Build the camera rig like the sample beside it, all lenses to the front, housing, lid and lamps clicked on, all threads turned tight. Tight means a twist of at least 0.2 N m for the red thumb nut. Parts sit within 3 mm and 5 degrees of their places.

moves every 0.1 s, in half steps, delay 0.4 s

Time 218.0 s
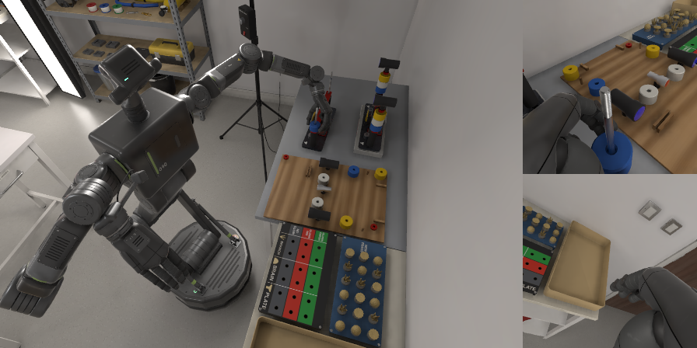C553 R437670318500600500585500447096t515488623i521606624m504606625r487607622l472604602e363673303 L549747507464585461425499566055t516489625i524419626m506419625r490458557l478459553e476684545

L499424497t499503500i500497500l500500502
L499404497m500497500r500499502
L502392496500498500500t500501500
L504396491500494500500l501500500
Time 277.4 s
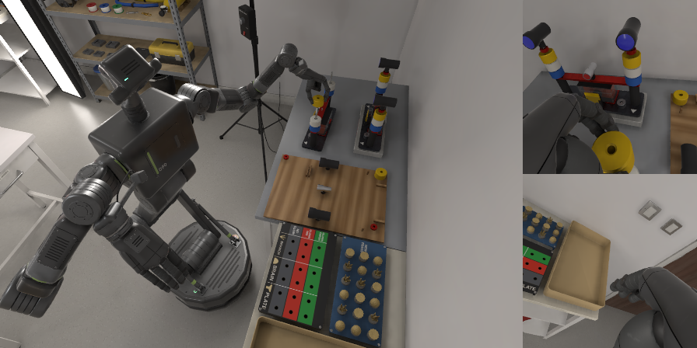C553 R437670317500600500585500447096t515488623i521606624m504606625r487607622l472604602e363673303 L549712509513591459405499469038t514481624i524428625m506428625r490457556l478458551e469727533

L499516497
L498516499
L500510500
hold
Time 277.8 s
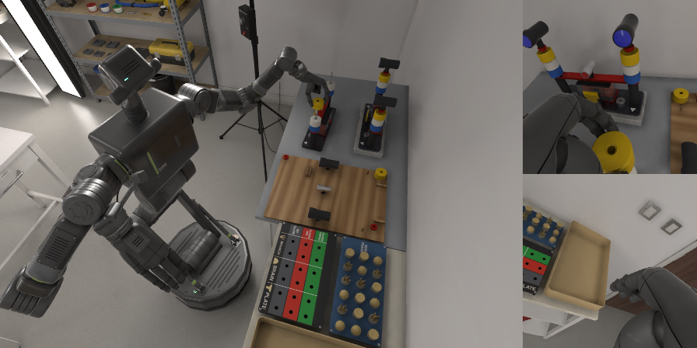C553 R437670317500600500585500447096t515488623i521606624m504606625r487607622l472604602e363673303 L549714507513591461405501469038t514481624i524428625m506428625r490457556l478458551e468729532

hold
hold
L498512499
L498526499
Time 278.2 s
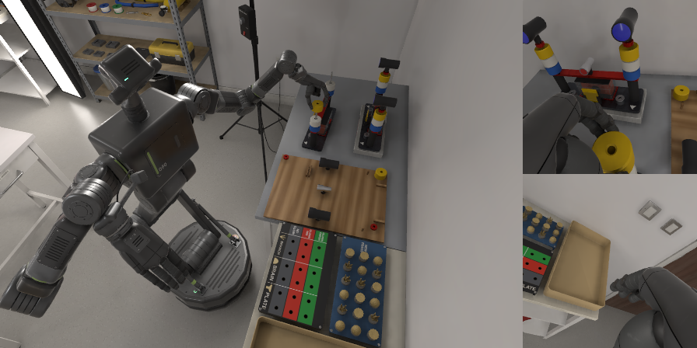C553 R437670318500600500585500447096t515488623i521606624m504606625r487607622l472604602e363673303 L549717507513591461405501469038t514481624i524428625m506428625r490457556l478458551e467731532

L500532500
L500530500
L500518500
hold
hold
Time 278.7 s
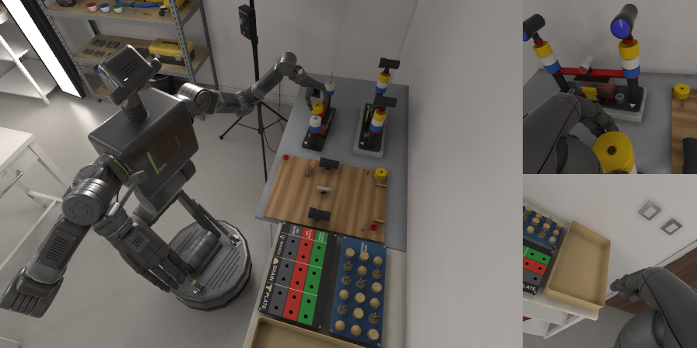C553 R437670317500600500585500447096t515488623i521606624m504606625r487607622l472604602e363673303 L549720507513591461405501469038t514481624i524428625m506428625r490457556l478458551e465733531

hold
L499516497
L499530497
L498532499t503474493
L500522500t502480496i499510498m500510497
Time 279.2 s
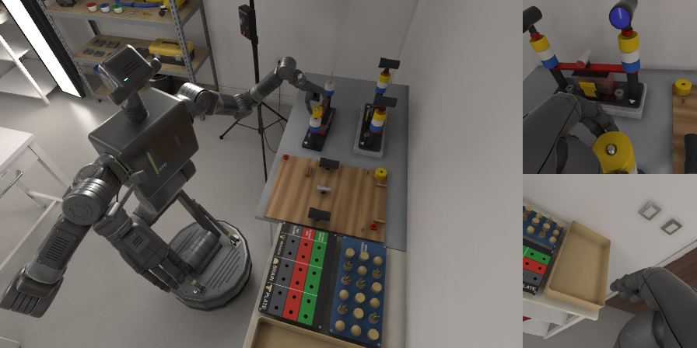C553 R437670317500600500585500447096t515488623i521606624m504606625r487607622l472604602e363673303 L549724508513591461405501469038t514481624i524428625m506428625r490457556l478458551e463735530

Lt500493499i500503499m500503499
Lt499500500i500499500m500499500
Lt499501500i500499500m500499500
Lt500501500i500498500m500498500
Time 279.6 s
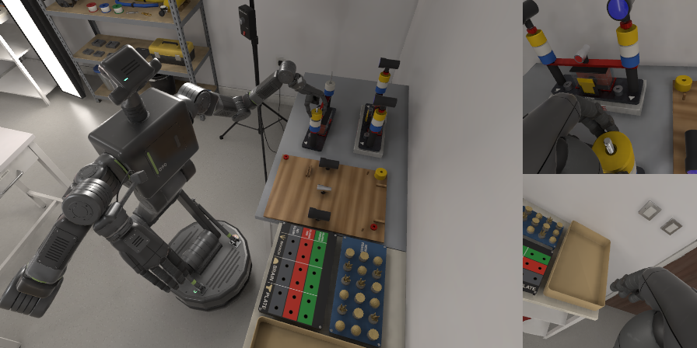C553 R437670317500600500585500447096t515488623i521606624m504606625r487607622l472604602e363673303 L548729507513591461405501469038t514481624i524428625m506428625r490457556l478458551e461738529

Lt500502500i500498500m500498500
Lt500505500i500495500m500494500r500501501l500501501
Lt500507500i500492500m500492500r500501502l501502503
Lr500502506l500502505
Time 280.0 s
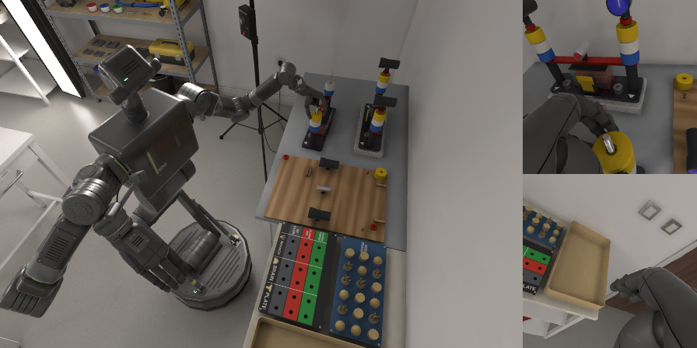C553 R437670317500600500585500447096t515488623i521606624m504606625r487607622l472604602e363673303 L549731508513591461405501469042t514483625i524426625m506426625r490457556l478458551e460738528

Lt501502500r500501504l500501503
L501494498m501499500l500500502
L501476498r500500502l501500502
L502460496
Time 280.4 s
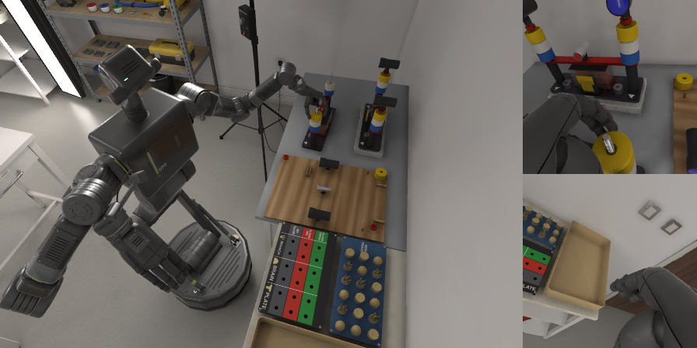C553 R437670317500600500585500447096t515488623i521606624m504606625r487607622l472604602e363673303 L549731508513591461405501469052t514488625i524421625m506420625r490458557l478460552e460738528

L514450489502504501500r500500502l500500502
L531450478505510503500r500500502l500500502
L553454461508518502500
L565464450510524503500r500500502l500500502
